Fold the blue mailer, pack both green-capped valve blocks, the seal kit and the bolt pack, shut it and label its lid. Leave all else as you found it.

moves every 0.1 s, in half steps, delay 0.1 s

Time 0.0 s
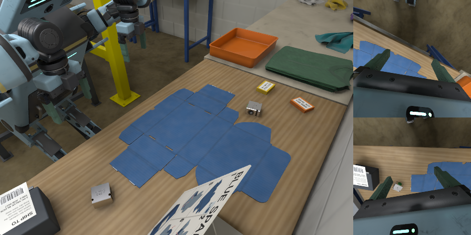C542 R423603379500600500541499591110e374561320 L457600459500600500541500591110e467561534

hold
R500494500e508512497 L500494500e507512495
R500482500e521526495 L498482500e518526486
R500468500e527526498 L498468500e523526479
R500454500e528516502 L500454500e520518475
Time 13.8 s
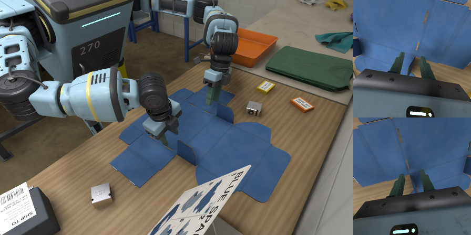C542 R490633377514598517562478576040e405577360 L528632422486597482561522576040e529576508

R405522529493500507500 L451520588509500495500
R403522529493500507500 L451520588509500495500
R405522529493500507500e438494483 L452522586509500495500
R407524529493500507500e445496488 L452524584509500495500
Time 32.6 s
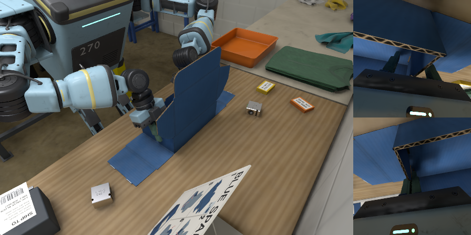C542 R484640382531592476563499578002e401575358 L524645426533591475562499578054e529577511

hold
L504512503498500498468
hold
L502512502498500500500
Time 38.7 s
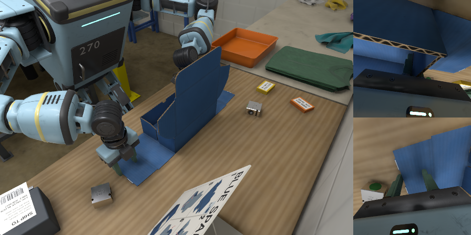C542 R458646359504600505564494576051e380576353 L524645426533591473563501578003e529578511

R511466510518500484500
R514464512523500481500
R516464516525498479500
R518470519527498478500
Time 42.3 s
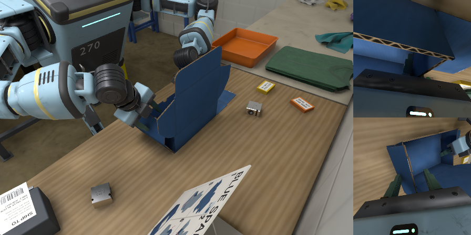C542 R479618384532587538556450566059e386573354 L524645426533591474562500578003e529578511

R532500533
R532508533
R526520528
R520528519500500500486
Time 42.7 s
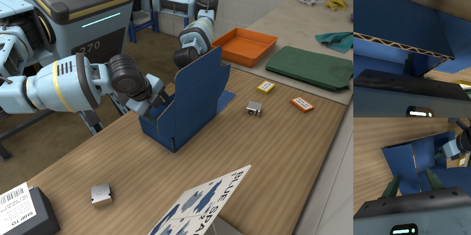C542 R487617393532587538556450566068e393573355 L524645426533591474562500578003e529578511

R509530507498500502500
R499528496495500505463
R493524491486498512500e516486504
R490522486477500521472e525474508
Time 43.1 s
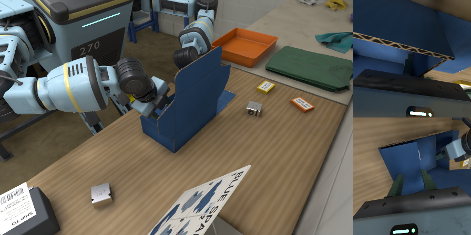C542 R488621395531588536557452567047e396574356 L524645426533591474562500578003e529578511

R488520484472500524500e535472513
R490514484472500524500e538474515
R490512484472500524505e540474518
R490508486472500524523
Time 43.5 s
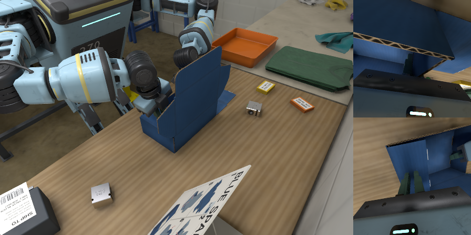C542 R486624392516597518562476574012e403568359 L524645426533591474562500578003e529578511

R490504484472500524500
R488504482475500523525
R487504480482500516500
R487504480491500509517
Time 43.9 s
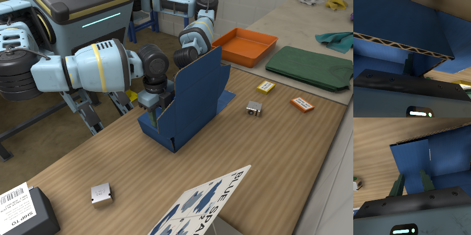C542 R483625389499600499564502577049e411563363 L524645426533591474562500578003e529578511

R488504482502500498500
R492508487516500488500
R495514491525500481500
R499514496525500479500
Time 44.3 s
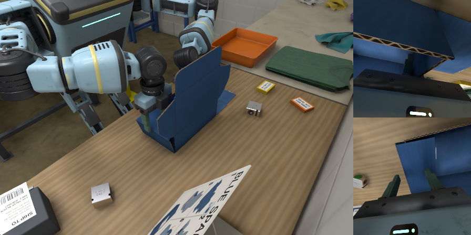C542 R481626386500600500564500577066e408564361 L524645426533591473562500578003e529578511

R500510500516500486500
R502506500
hold
R502504500500500500500
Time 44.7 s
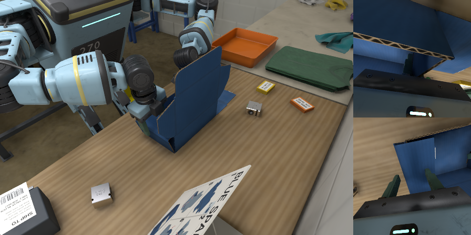C542 R480627385510599512563484576066e400568358 L524645426533591473562500578003e529578511

hold
hold
R506508503511500491492
R509512505518500484480
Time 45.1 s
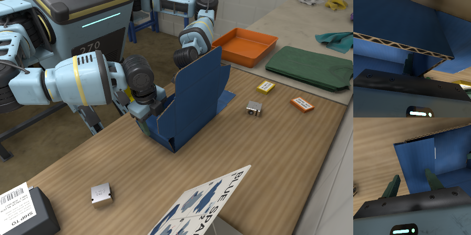C542 R480627385510599512563484576066e400568358 L524645426533591473562500578003e529578511

R509516507514500490500
R512518512505500497500
R511522510494500501500
R506524501483500504496
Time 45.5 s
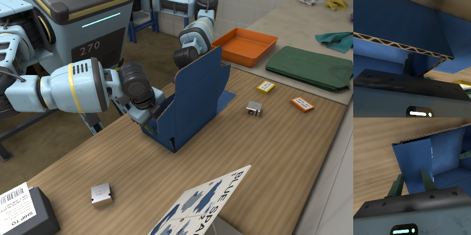C542 R482630388518596521562472574046e398572357 L524645426533591473562500578003e529578511

R503524496479500505500
R503526496479500505500e523488509
R505526495477502503500
R507524493476502499500
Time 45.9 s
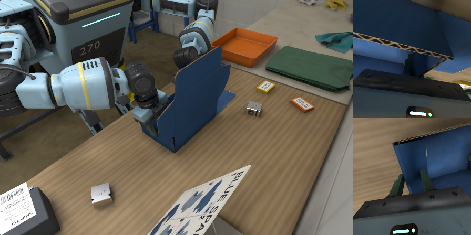C542 R483634388515598508563484576042e402570358 L524645426533591473562500578003e529578511

R507524493476502497500
R507522493475502494497
R509524491473502488500
R512524490473502480500
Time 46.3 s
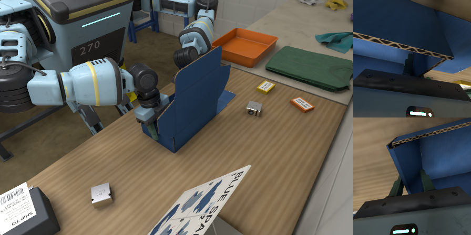C542 R484638387517598493564495577042e405570360 L524645426533591473562500578003e529578511

R510520487475502476500
R508510489479500477489
R503504490488500486500
R497502490495500493472
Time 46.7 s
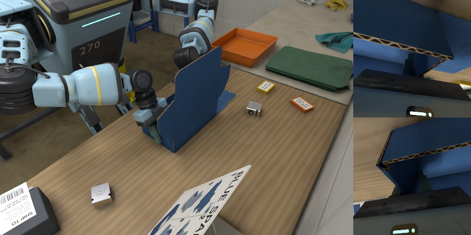C542 R486642385532591473564500577029e405571360 L524645426533591473562500578003e529578511

R492502485
R490502486
hold
R493502491
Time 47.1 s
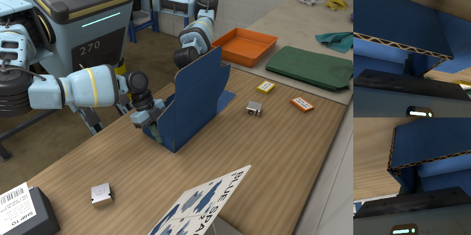C542 R485642383536589471564499576008e402572359 L524645426533591473562501578003e529578511

hold
hold
hold
R497510492500500502508
R497518492
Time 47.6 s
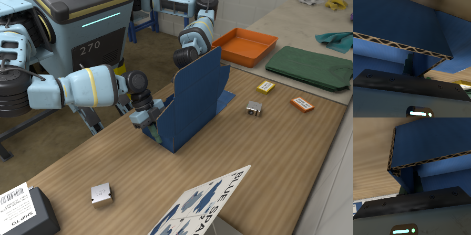C542 R484642383535589471565499576008e402572359 L524645426533591473562501578003e529578511

R497526492
R495532491
R495538491501498504508
R495542491
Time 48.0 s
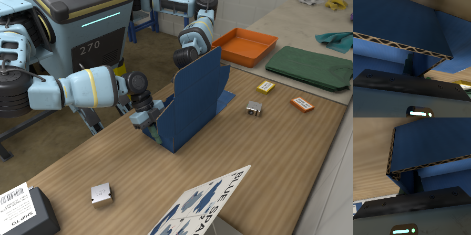C542 R484643383536589471565499576009e402572359 L524645426533591473562501578003e529578511

R497540492
hold
R497534490
hold
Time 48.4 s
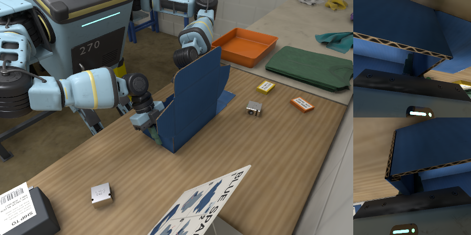C542 R484644383534590473565499576010e402573359 L524645426533591473562501578003e529578511

L503504496500500500500
hold
hold
hold
L503502496
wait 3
R499534490496500497490 L503502496500500500520
hold
hold
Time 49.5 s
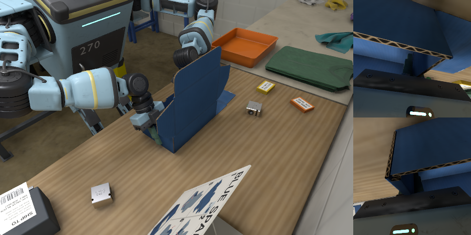C542 R484644383534590473565499576009e402573359 L524645425533591473562500578011e529578511

hold
hold
R499530490 L497486504504500503500
R499524490 L490456513507500507500
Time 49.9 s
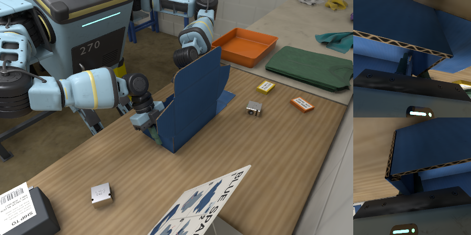C542 R484644383534590473565499576009e402573359 L524645426532591473562500578023e529578511

R499520490 L486426514509500511500
L482414514510502512507
L493416521512502514500
L507426535514502518508
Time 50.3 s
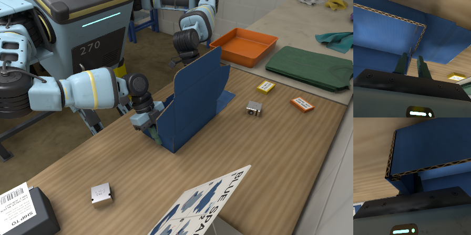C542 R484644383534590473565499576009e402573359 L521631429527594478563500578028e530570513

L529454551513500520500
L550488564511500520507
L561508571509500519500
L562514573509500519507
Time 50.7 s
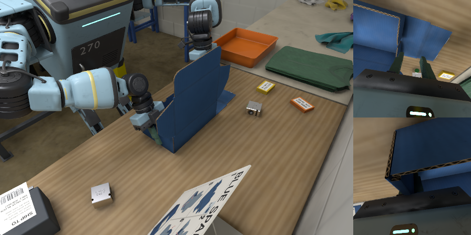C542 R484644383534590473565499576009e402573359 L528621442512598487564503577043e532565522

L562512573511500520500
L562512573511502520500
R499520490 L545510553508500515500e499500534
L521506521
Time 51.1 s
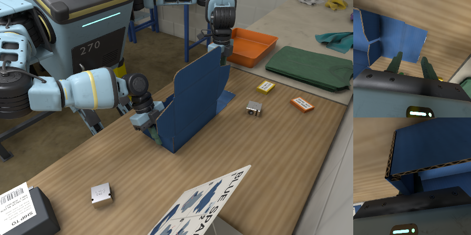C542 R484644383534590473565499576009e402573359 L539623456499600493564506577050e533568536

L506500501
hold
hold
hold
hold
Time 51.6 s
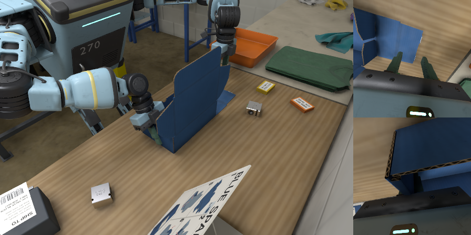C542 R484644383534590473565499576009e402573359 L542623459496600495563507577050e533567538

L503504496
hold
L503502496
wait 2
L505548497500502500500
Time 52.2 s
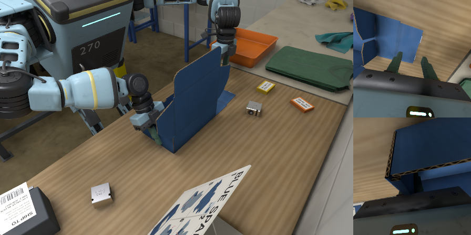C542 R484644383534590473565499576009e402573359 L542623459496600495563507577050e533567537

L506592497
L504602499502502502500
L503582496500502500500
L502562498
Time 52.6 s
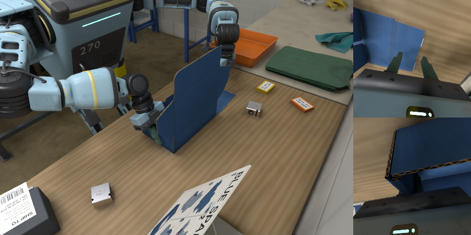C542 R484644383534590473565499576009e402573359 L543637458495600495564507577050e533574536

L502544498
L502522498500500500500
hold
hold
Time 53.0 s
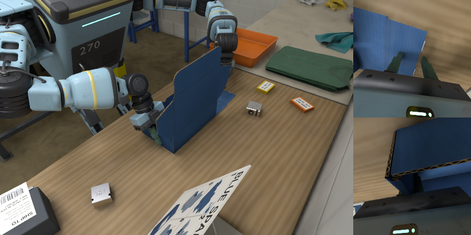C542 R484644383534590473565499576009e402573359 L543646458496600495564507576050e532578535

L497506494
L491504489
L488502484
L486502482
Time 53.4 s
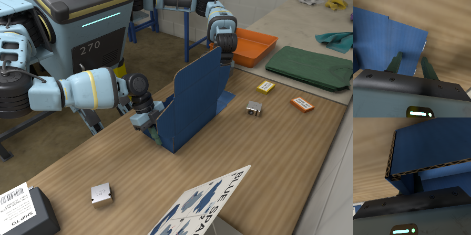C542 R484644383534590473565499576009e402573359 L542646457496600495564506576050e532578535

hold
hold
L497496494
L497488494497500504500
L497476494493500507500e501488510
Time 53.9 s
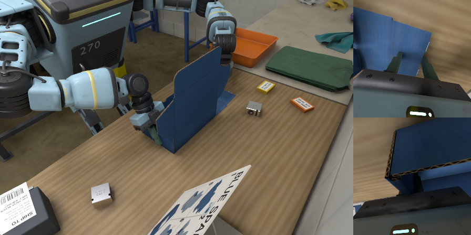C542 R484644383534590473565499576009e402573359 L541646456496600495564506576051e532578533

L495470491486500512500e501488520
L493466489482500516500
L490464484479500517500
L487462480475500521500
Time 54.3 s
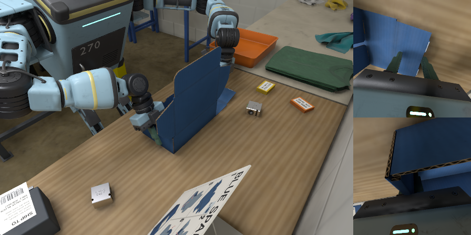C542 R484644383534590473565499576009e402573358 L541641456491599489564514576051e532576537

L485468480473502522500
L483476477475502523500
L479482475477500521500
L478490471477500519500
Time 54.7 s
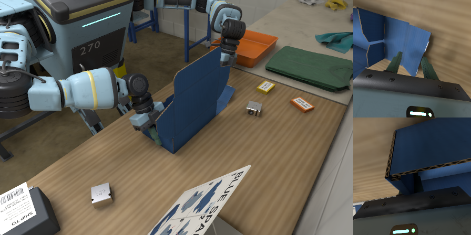C542 R484644383533590472565499576009e402573358 L539633454476593472560537571052e532577543

L476500472479500519496
L476514472481502518500
L483524477486500514486
L495522489491500507500
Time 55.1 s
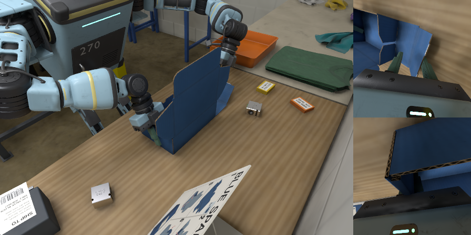C542 R483644382533590472565499576009e402573358 L535632449466585460555553565048e531580544

L498528498495500503480
L502532500
L506534503500500500480
L507524505
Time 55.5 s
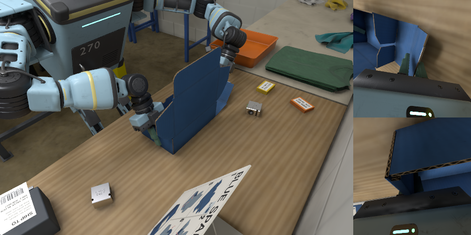C542 R483644382533590472565499576009e402573358 L535638448463582456553558562015e531584545

L507516505
L507508505
hold
hold
